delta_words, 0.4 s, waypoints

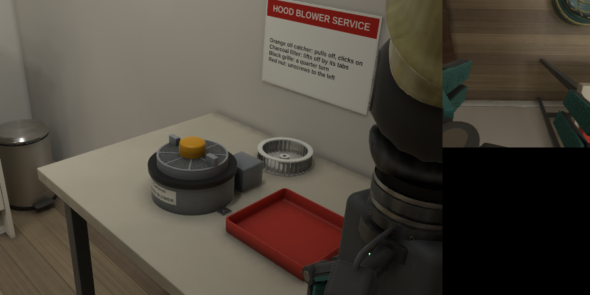R 131 319 265, 0 100 0, -45 0 90, 112. Camera 532, 1 44 90, 100 -2 0

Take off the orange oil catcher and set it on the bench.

R right 4 away 161 ccw 13
